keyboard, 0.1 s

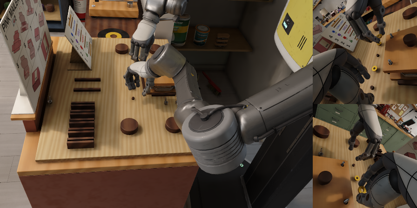R 16 631 901, -3 100 -3, -45 -4 -89, 13, tips 16 35 134, 25 65 136, 7 63 135, -11 58 131. L 16 655 759, -3 100 3, 68 4 -73, 31, tips 15 -27 134, 25 -74 135, 7 -74 135, -11 -75 131. Base. Camera 735, 8 69 72, 99 -11 0

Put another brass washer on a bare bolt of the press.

R> d21 r8 w6 x12
